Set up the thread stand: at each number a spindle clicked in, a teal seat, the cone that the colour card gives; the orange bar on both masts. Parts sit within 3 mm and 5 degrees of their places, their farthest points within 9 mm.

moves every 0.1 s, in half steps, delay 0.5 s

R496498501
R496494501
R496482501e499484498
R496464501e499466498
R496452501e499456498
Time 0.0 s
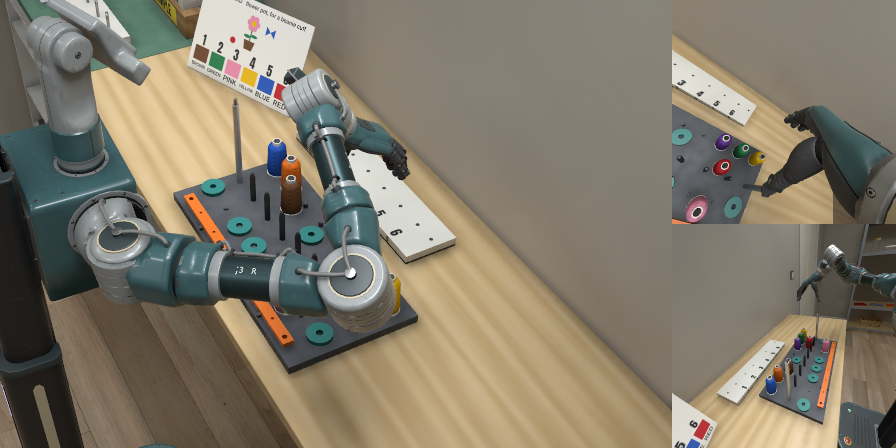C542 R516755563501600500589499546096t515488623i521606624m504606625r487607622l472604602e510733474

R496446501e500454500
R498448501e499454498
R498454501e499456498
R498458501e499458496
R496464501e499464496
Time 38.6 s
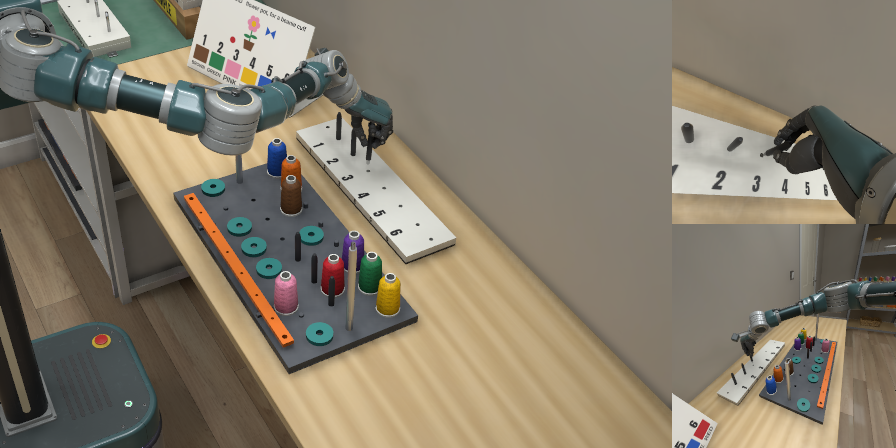C542 R524809658500600500597500524004t516536624i524556626m506556626r490541561l479540555e458742582

R494512502
R494506502
hold
hold
R498498501
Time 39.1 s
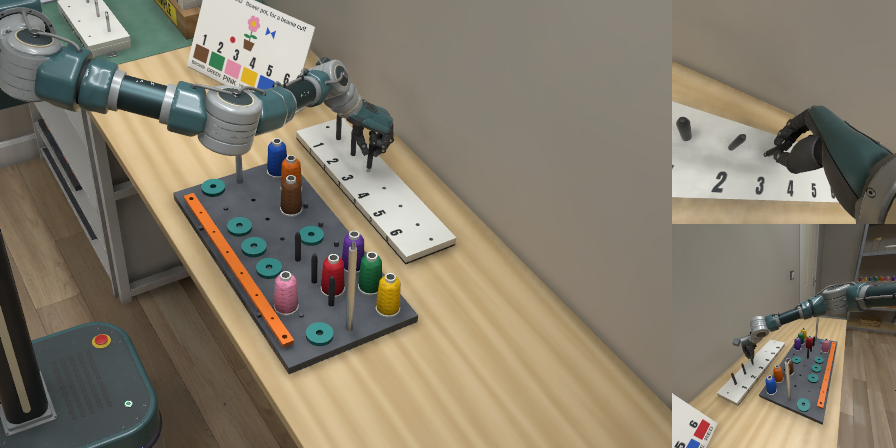C542 R525814658500600500597500524004t515536625i524555625m506556626r490541561l479540555e458744583

hold
hold
hold
Rt500502499i500499499m500499499
Rt500501500i500499500m500499500
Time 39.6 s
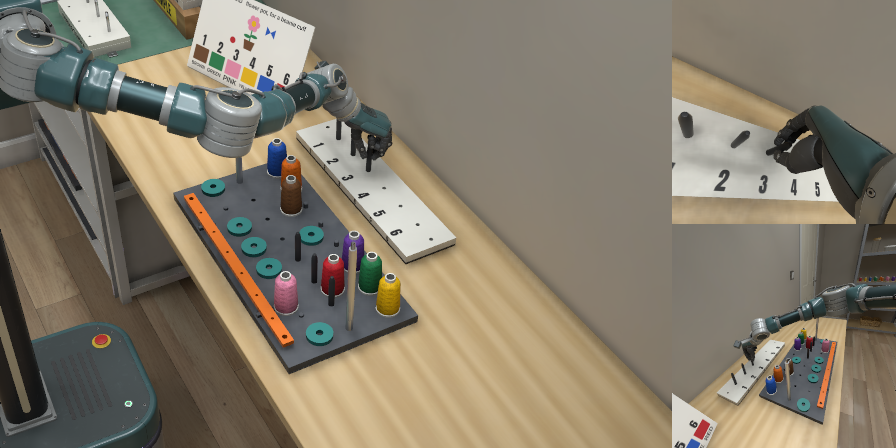C542 R524816658500600500597500524005t515536625i524555625m506556626r490541561l479540555e457745583

Rt500499500i500501500m500501500
Rt500498500i500502500m500502500
Rt500498500i500503500m500503500
Rt500497500i500503500m500503500
Rt500494500i500507500m500507500r500500502l500500501
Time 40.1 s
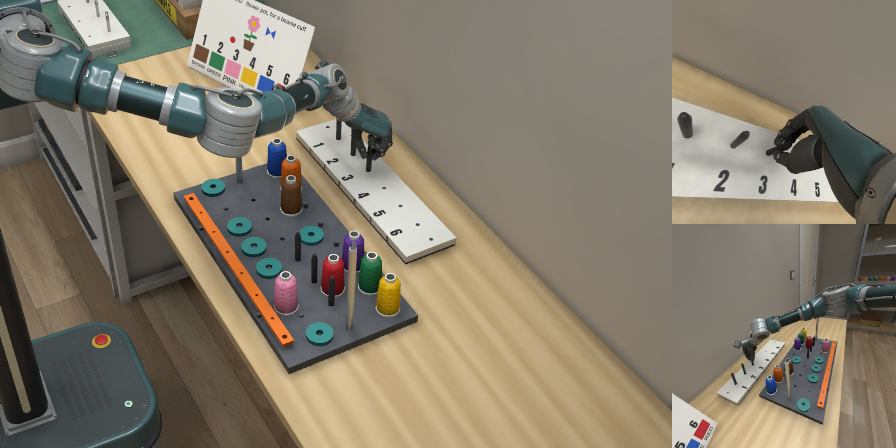C542 R525816658500600500597500524005t515536625i524556625m506556626r490541561l479540555e457745583

Rt500496500l500499503
Rm500504499
Rr499500502l500499503
hold
Rr500500502
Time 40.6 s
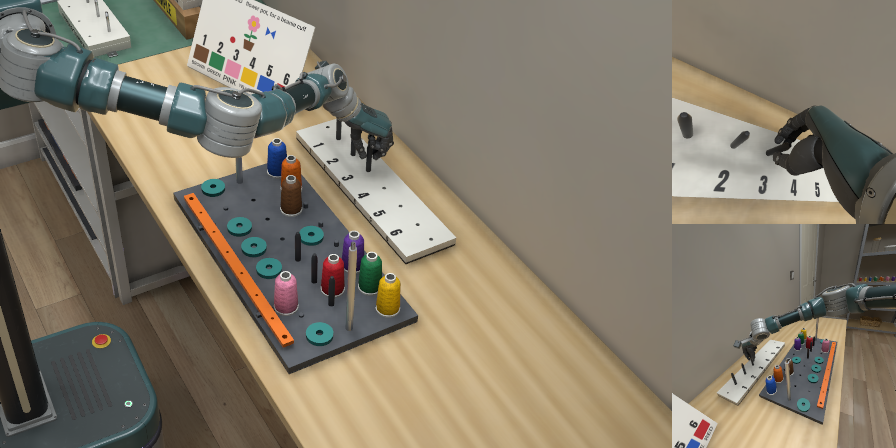C542 R525816658500600500597500524012t515532625i524559625m506559626r490541561l479540555e457745583

R496494501
R496492501
R498480501r500499501
R498466499
R502456501r500499501
R509456503
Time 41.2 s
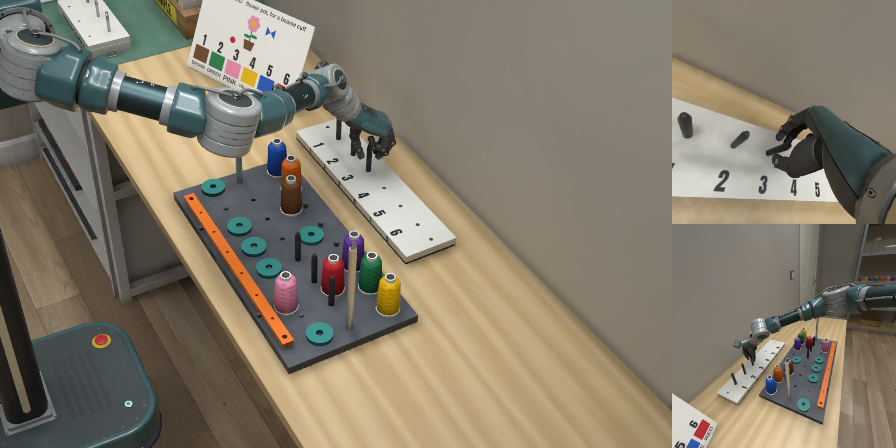C542 R525816658500600500597500524020t515529625i524564625m506564625r490541564l478539559e457745583

R514464506
R517480508
R514496506
R505510503
R498520501
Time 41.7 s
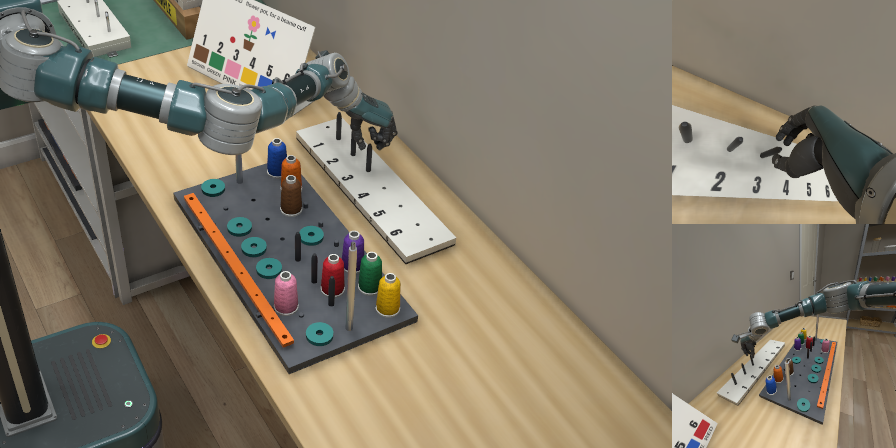C542 R525808658500600500597500524020t515529625i524564625m506564625r490540566l478539559e458742582

R494528500
R492530500
R491542497e498514507
R495546497t502499500
Rt503498501
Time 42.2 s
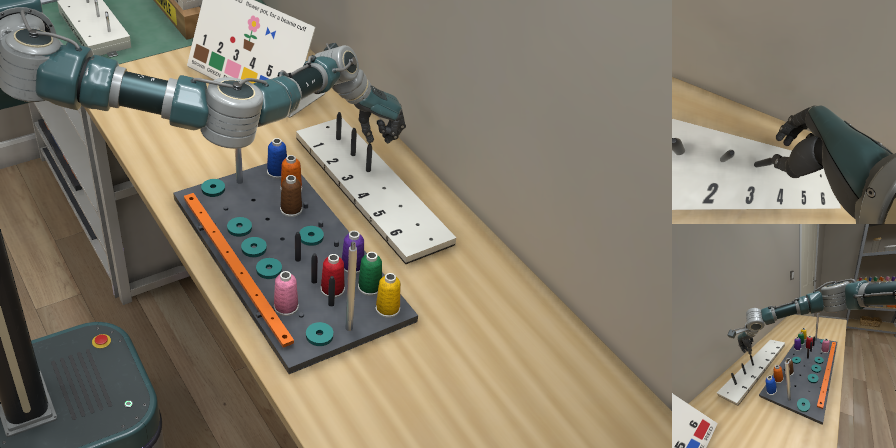C542 R529807659500600500597500524020t515529625i524564625m506564625r490540566l478539559e458741585

Rt504497501
Rt505497502
hold
Rt506497502
hold
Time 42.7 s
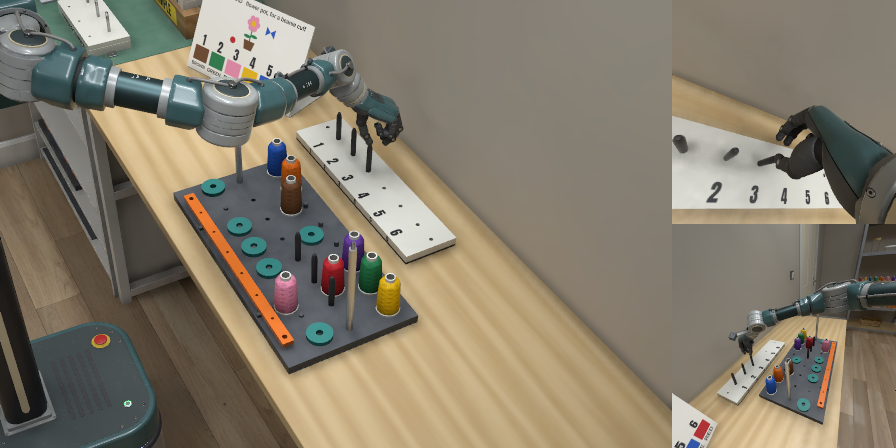C542 R528808659501600501597499524018t512531623i524564625m506564625r490540566l478539559e458742586

Rt507497503
R497544497t507496503
R497534497
R497514497t507496502
R490490486
R478460467
R462444442501498498500
R447454420t496501499e484472398
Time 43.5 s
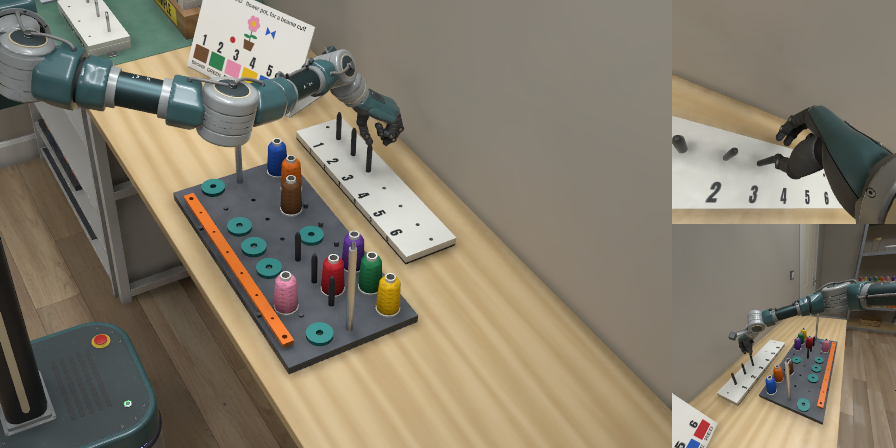C542 R528808659500600501597500524019t513530624i524564625m506564625r490540566l478539559e458742587

R441478407500496500500t495502499e476478397
R443490406
R445496406501496502500
R445500406501496502500
R443502406501496502500
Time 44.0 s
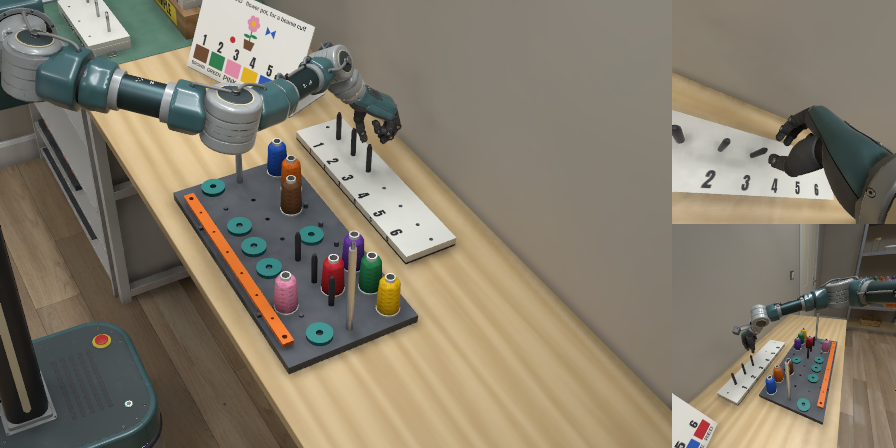C542 R525802653500600500597500525023t520527626i524564625m506564625r490540566l478539559e458738575

R443502406501496502500
R443504406499496502500
R443506406498496501500
R446510408500496500500
R447512411
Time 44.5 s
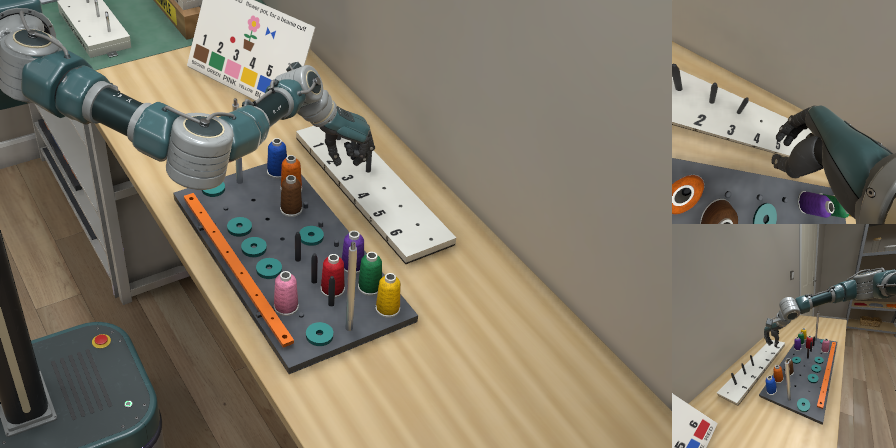C542 R510798627501600500596499528021t515529625i524564625m506564625r490540566l478539559e448734547

R455518426501498502500
R468522447
R481518470
R491510490
hold
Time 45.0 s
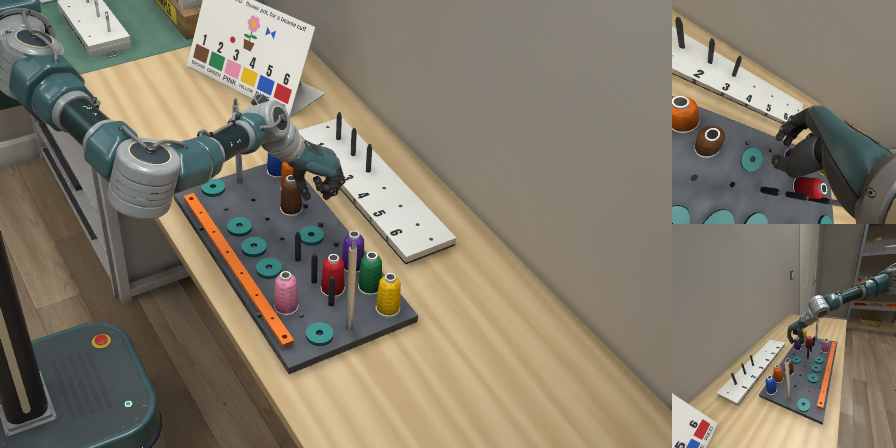C542 R496800601501600500595499531021t515529625i524564625m506564625r490540566l478539559e429729525

hold
R498498501
hold
hold
R498512499
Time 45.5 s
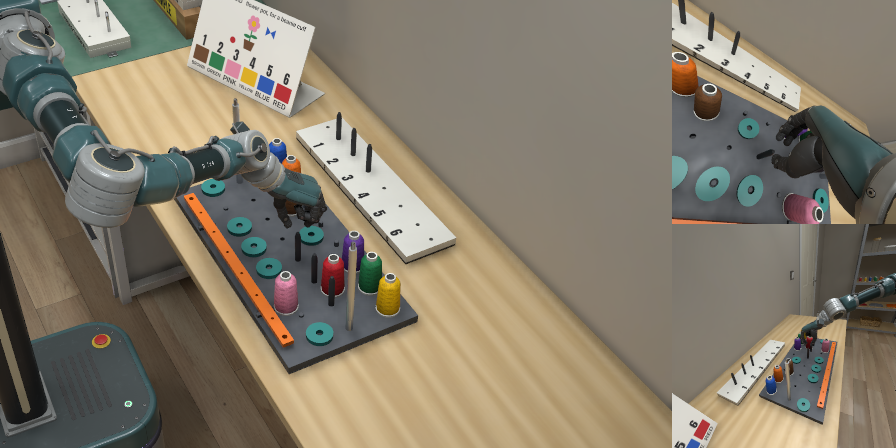C542 R489804588500600500595500532021t515529625i524564625m506564625r490540566l478539559e419726518

R499526496
R499542498
R498552501
R496546501
R494534502
R496516501
